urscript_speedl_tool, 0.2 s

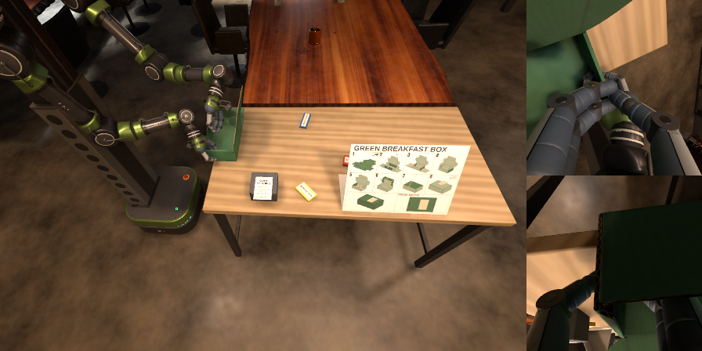R -313 986 804, 45 89 -3, 10 -1 100, 3, tips 0 -12 143, 12 8 142, -12 9 145. L -279 816 822, -12 90 -41, -43 -42 -80, 0, tips 0 3 145, 12 -6 146, -12 -4 147. Base. Camera 1817, -6 82 56, 100 7 0

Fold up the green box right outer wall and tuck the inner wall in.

speedl(in_tool([0.000, 0.000, 0.000, 0.00, 0.00, 0.00]), a=5) # right
rq_move(255) # right
set_thumb([0.000, 0.000, 0.000]) # right
set_index([0.000, 0.000, 0.000]) # right
set_middle([0.000, 0.000, 0.000]) # right
speedl(in_tool([0.043, 0.015, 0.092, 0.46, 0.23, 0.52]), a=5) # left
rq_move(255) # left
set_thumb([0.000, 0.000, 0.000]) # left
set_index([0.000, 0.000, 0.000]) # left
set_middle([0.000, 0.000, 0.000]) # left
set_base([0.000, 0.000, 0.00])
